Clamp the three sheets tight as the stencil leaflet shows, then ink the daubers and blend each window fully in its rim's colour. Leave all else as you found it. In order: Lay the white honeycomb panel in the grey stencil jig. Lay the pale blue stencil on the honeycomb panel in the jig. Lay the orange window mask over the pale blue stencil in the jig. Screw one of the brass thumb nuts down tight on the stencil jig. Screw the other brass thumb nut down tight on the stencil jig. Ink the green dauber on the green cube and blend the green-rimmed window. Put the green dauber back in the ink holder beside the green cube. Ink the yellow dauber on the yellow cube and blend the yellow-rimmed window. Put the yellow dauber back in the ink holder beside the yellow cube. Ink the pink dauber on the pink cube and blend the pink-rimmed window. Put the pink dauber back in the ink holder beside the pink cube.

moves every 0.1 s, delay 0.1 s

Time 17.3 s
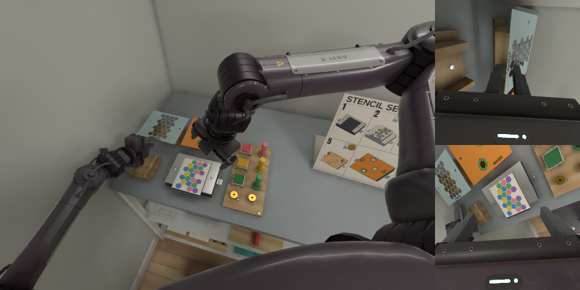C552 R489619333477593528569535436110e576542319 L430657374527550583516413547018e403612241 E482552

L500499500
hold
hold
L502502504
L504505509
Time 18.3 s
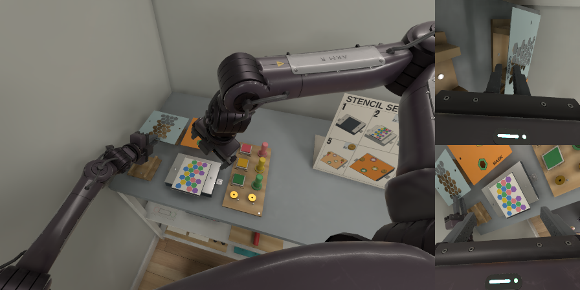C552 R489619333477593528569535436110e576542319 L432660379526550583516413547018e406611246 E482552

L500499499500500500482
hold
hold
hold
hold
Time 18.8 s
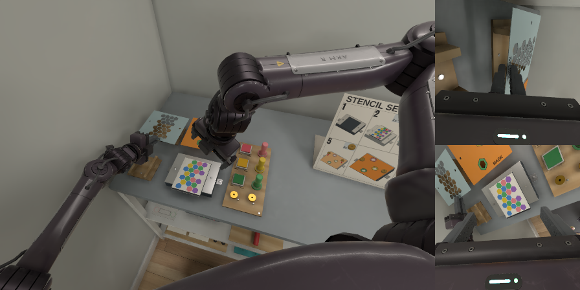C552 R489619333477593528569535436110e576542319 L432660379526550583515413547002e406611247 E482552

hold
L500501498499500500500
hold
hold
L500494498505500498500
L500488498512500496500
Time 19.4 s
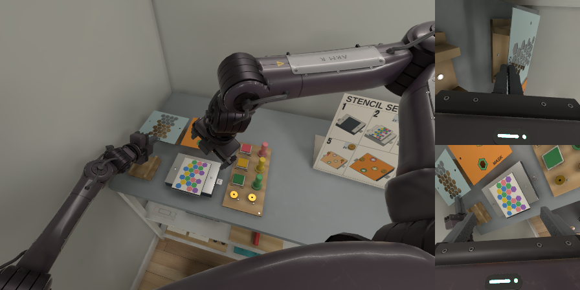C552 R489619333477593528569535436110e576542319 L432660379527548583515412546002e406612245 E482552

L500484498516500495500
L500481499519500494500
L500482498521500494500
L501485495520500494500
L505488488516500495500e507506492
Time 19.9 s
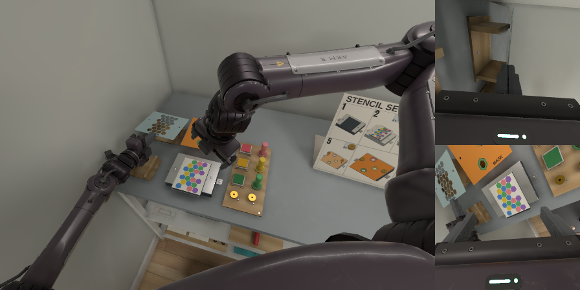C552 R489619333477593528569535436110e576542319 L432652378530515594505401514000e410617240 E482552

L511494478512499496500e505508484
L518498466e505510472
L524499458502499499500e504510463
L527500455501499500500
L528502454
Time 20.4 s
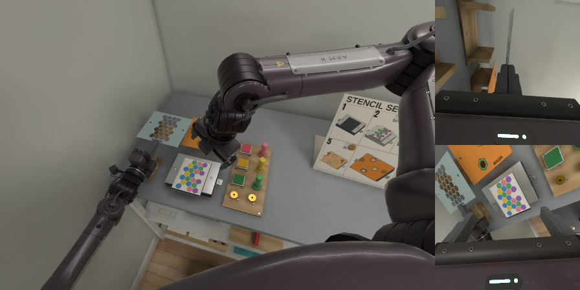C552 R489620333477593528569535436110e576542319 L441650362529500596500400500000e412621222 E482552

L528501455501499500500
L528501455
L529502454501499500500e506499466
L528504455
L528510457
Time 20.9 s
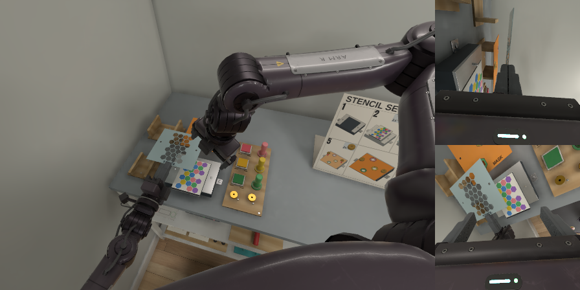C552 R488620334477593528569535436110e576542320 L456651338528500596500400500000e415622202 E482552

L526515462
L520519472
L512522483
L506519492
L502513497
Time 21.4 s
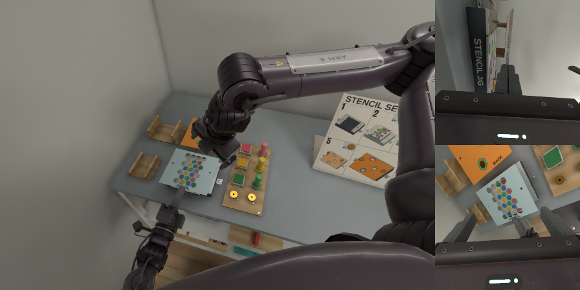C552 R488620334477593528569535436110e576542320 L466661323528499596500400499000e420622195 E482552

L500506499
hold
hold
L500499499
hold
L500501499500499500500
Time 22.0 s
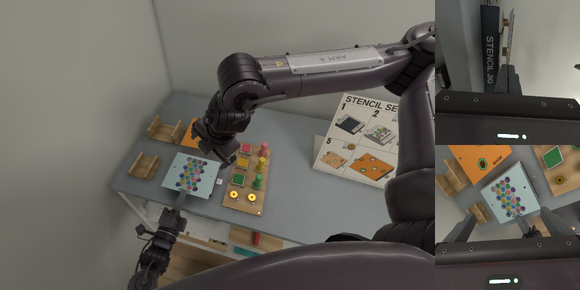C552 R488620334477593528569535436110e576542320 L467663323528499596500400499000e421622196 E482552

L500502500
L500502499
L500502499
L500504499
L500505499
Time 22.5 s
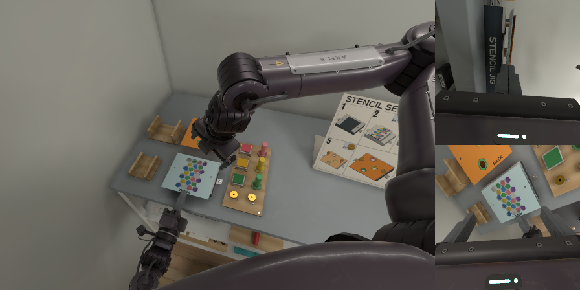C552 R488620334477593528569535436110e576542320 L467665323527499596500400499000e422623196 E482552

L500504499
L500503499
hold
hold
hold
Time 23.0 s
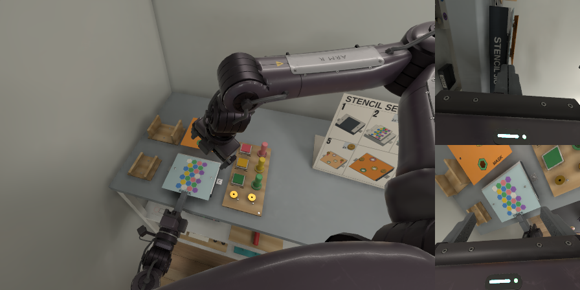C552 R488620334477593528569535436110e576542320 L467667323527499596500400499000e423623197 E482552

L500500499500499499518
hold
L500500499500500500500
hold
hold
hold
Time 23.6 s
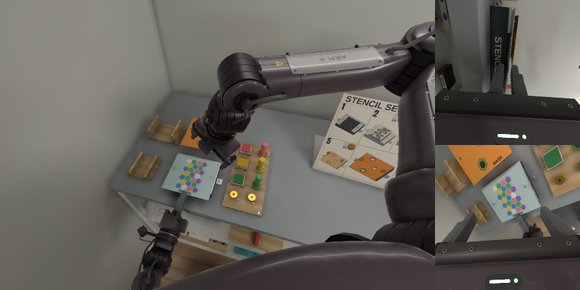C552 R488620334477593528569535436110e576542320 L467667323526499596500400499018e423623197 E482552

hold
hold
L498499493
L496497488499500500500
L496490488495500501500e487493489
L498482493492500502500
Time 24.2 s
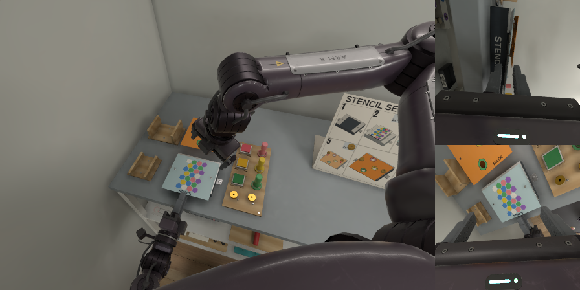C552 R488620334477593528569535436110e576542320 L466666320526501596500400501018e420621193 E482552

L502475503488501504500
L506474513484501505500
L509478527483500505500
L512485539484500504500
L514491546486500504500
